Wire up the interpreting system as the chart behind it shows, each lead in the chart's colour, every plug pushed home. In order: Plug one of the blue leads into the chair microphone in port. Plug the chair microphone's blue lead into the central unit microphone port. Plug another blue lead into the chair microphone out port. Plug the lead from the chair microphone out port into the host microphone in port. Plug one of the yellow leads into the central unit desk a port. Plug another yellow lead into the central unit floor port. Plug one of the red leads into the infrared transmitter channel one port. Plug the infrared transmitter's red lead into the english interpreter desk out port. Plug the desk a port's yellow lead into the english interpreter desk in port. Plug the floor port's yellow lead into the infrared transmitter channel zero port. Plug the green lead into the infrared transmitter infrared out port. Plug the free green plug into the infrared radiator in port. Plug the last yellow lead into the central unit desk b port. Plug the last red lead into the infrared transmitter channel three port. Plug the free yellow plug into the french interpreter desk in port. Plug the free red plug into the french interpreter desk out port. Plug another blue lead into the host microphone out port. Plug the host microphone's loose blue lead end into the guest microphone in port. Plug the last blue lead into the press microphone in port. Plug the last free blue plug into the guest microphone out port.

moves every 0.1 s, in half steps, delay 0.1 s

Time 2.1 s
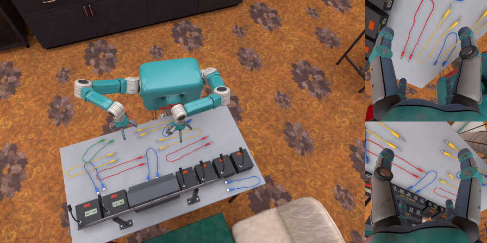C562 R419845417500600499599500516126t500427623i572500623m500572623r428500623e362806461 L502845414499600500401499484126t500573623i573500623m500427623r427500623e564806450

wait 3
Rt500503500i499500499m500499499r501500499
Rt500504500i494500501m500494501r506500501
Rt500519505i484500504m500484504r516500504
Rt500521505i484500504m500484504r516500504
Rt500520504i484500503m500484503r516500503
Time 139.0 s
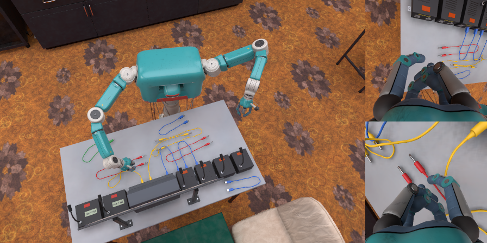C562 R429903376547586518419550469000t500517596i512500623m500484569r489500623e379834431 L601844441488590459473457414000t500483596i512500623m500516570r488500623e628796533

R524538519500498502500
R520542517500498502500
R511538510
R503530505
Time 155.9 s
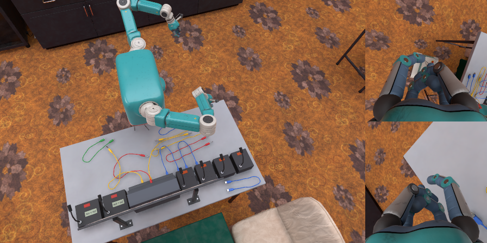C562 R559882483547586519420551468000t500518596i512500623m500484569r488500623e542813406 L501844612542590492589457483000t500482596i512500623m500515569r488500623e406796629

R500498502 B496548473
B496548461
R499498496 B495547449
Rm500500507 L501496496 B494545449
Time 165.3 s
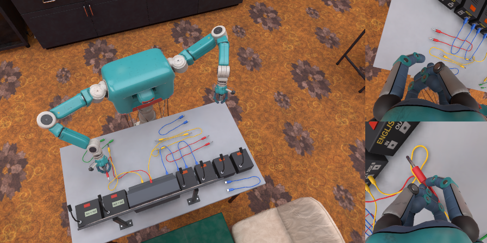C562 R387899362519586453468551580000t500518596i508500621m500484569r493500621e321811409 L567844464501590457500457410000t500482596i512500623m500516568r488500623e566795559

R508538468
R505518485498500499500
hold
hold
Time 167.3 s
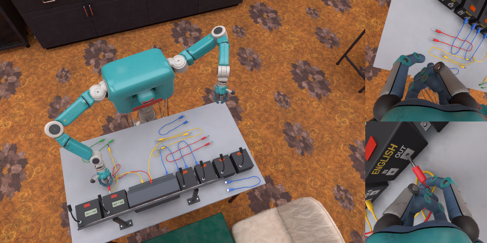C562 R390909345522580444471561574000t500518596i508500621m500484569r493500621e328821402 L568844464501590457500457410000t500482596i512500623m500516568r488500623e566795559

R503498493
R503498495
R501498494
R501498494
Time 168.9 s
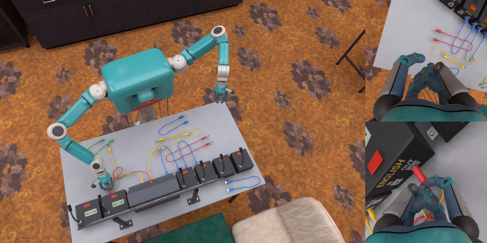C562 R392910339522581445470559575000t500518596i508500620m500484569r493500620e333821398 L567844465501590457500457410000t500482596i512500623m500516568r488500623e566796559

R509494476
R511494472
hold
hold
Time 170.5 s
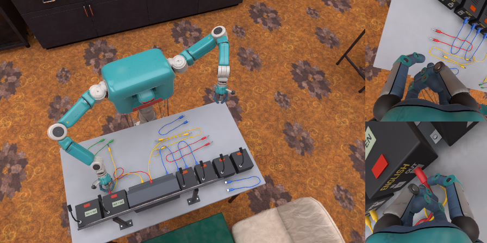C562 R393909337522580444470560574000t500517596i513500620m500485569r489500620e334821398 L568844464501590457500457410000t500482596i512500623m500516568r488500623e566796559

Ri497500501r501500502
Ri493500500r504500501
Ri495500501r503500501
Ri498500502
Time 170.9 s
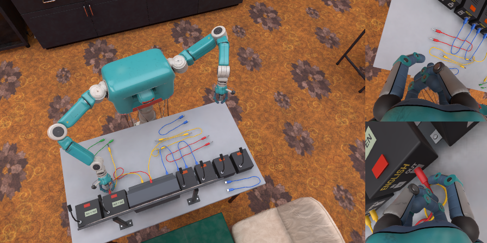C562 R393909337522580444470560574000t500518596i513500621m500484569r487500622e334821398 L568844464501590457500457410000t500482596i512500623m500516568r488500623e566796559

Ri499500502r500500501
Ri498500502
Ri499500502
R499494502i501500502
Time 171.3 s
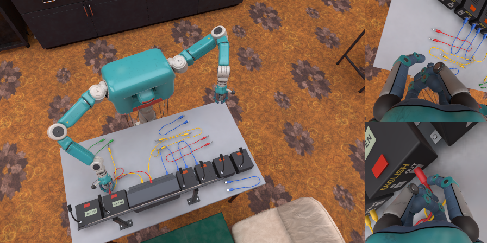C562 R393909337522580444470560574000t500518596i511500623m500484569r488500623e333821398 L568844464501590457500457410000t500482596i512500623m500516568r488500623e566796559

R498474508i502500501
R494452517500496500500i504500500m500500507
R492438527502478501500i502500499
R489436532502460501500i500500499e472438531
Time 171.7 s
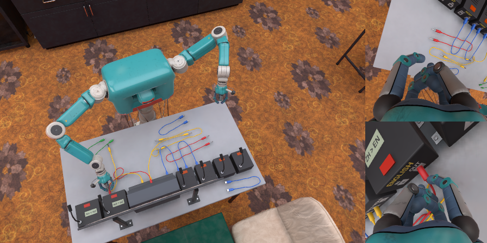C562 R392904339523580444469560574000t500518596i512500624m500484569r488500623e331818400 L568844464501591457501457409000t500482596i512500623m500516568r488500623e566796559

R492452527503458499500e482448525
R496474518503466499500e491466515
R499486513502470501500e502474505
R497486512500470500500e508472502
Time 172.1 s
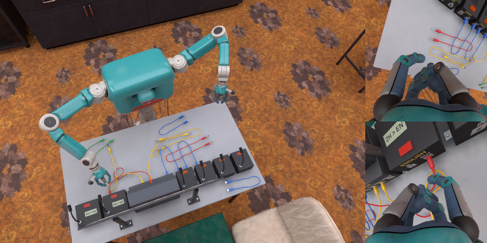C562 R391895345537581454450559564000t500518596i512500623m500484569r488500623e326807405 L568844464501590457501457410000t500482596i512500623m500516568r488500623e566796559

R497486512500470500500e502478505
R497486512499470502500e491496509
R498488514501468503500e481514513
R497490516502468501500e478520514
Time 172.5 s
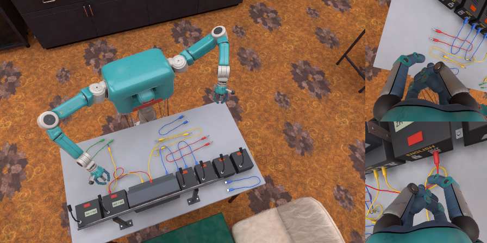C562 R391892347545581463437559551000t500518596i512500623m500484568r488500623e326803406 L568844464501590457501457410000t500482596i512500623m500516568r488500623e566796559

R497490516500468500500e477522516
R499488517500464500500e481522513
R499486526502450501500e484522510
R498484532502432501500e496518500
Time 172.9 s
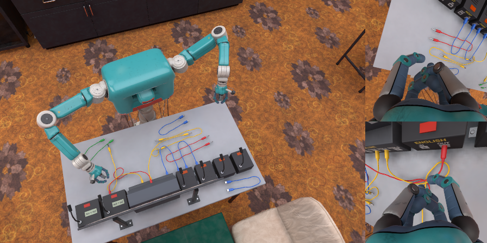C562 R390891351552582475426557535000t500518596i512500623m500484569r488500623e322808409 L568844464501590457501457410000t500482596i512500623m500516568r488500623e566796559

R498484537499424502500
R502486538497422501500
R501490540499424502500
R501492540499424502500
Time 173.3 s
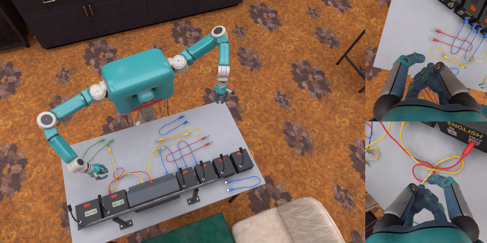C562 R390888359556583505418556493000t500518596i512500623m500484569r488500623e322811409 L568844464501590457501457410000t500482596i512500623m500516568r488500623e566796559

R500492542499424502500
R500492542499424502500
R501494540499424502500
R501496540497424501500e532502473
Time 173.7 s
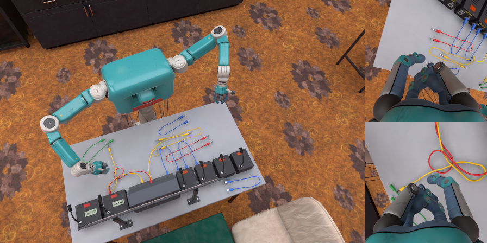C562 R390887368543584533434555449000t500518596i512500623m500484569r488500623e326814404 L568844464501590457501457410000t500482596i512500623m500516568r488500623e566796559

R502496543497424501500e532502475
R502498543497424501500e531504477
R502502543497424501500
R502506543497424501500
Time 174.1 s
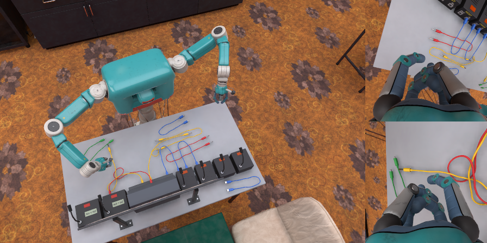C562 R390887378518585550472553420000t500518596i512500623m500484569r488500623e332814399 L568844464501590457501457410000t500482596i512500623m500516568r488500623e566796560

R502510543496426500500
R501516545496428498500
R500532551498442499500
R499546553500458500500
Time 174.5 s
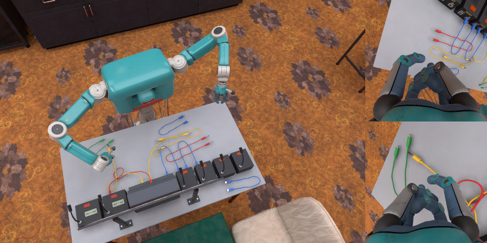C562 R389889387489586549519550416000t500518596i512500623m500484568r488500623e338816396 L568844464501590457501457410000t500482596i512500623m500516568r488500623e566796559

R499548544500478500500
R501538531e506514496
R499520517
hold
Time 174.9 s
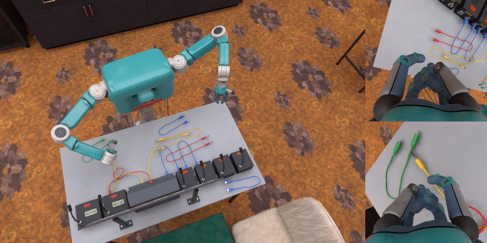C562 R389899396479586546535551421000t500518596i512500623m500484569r488500623e340820394 L568844464501590457501457410000t500482596i512500623m500516568r488500623e566795559

hold
hold
R490516511
R483536523
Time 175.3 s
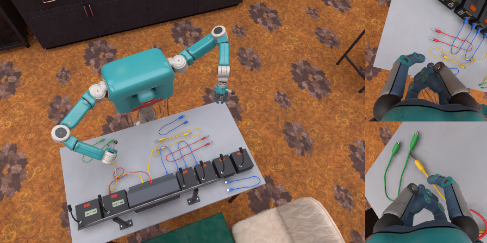C562 R389900397480586546535550421000t500518596i512500623m500484568r488500623e340820394 L568844464501590457501457410000t500482596i512500623m500516568r488500623e566795559

R477550529498502499500
R478552527
R485546517
R495536506
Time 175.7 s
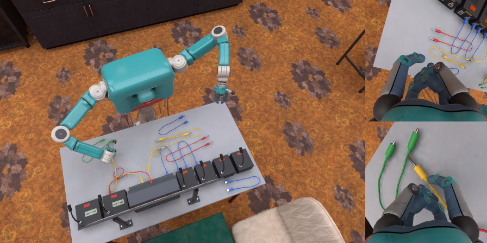C562 R385911402480587546535550420000t500518596i512500623m500484569r488500623e337825395 L568844464501590457501457410000t500482596i512500623m500516568r488500623e566795559

R499520502
hold
R499500502
hold
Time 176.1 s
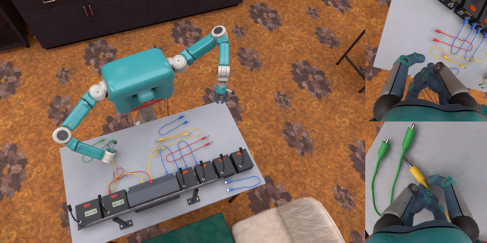C562 R385915403480587546535550420000t500518596i512500623m500484568r488500623e338828395 L568844464501590457501457410000t500482596i512500623m500516568r488500623e566795559

Ri491500497r508500499
Ri486500492r514500492
hold
Rr509500494
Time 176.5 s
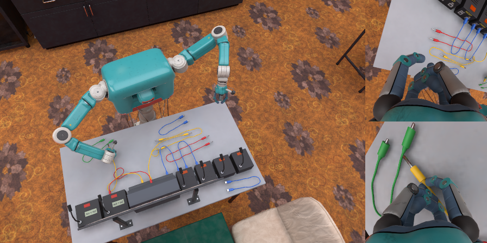C562 R384915403480587545535550420000t500518596i507500621m500484568r492500622e338828395 L568844464501590457501457410000t500482596i512500623m500516568r488500623e566795559

hold
Ri492500495
hold
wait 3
R504476491
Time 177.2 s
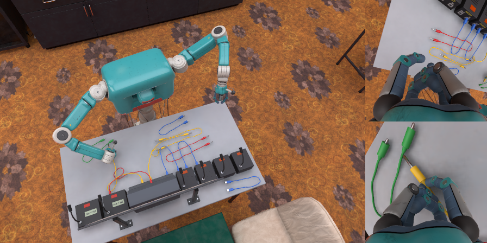C562 R384916403480587546535550420000t500518596i507500621m500484568r492500621e338828395 L568844464501590457501457410000t500482596i512500623m500516568r488500623e566795559

R511452481499504502500
R515440474499524502500
R515442472500546500500
R512452475500562500500e474468517 Le500502500
